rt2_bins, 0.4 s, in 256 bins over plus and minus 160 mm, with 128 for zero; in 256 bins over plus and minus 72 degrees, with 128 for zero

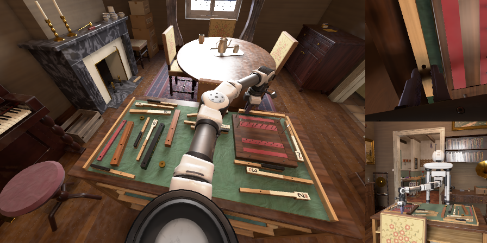R 817 -387 51, 1 0 -100, -98 20 -1, 17. Base. Head -1 47. Camera 249 -2 581, 68 -1 -74, -2 -100 0

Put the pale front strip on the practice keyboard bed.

0 79 144 185 128 128 128 255 128 128 128 128 128
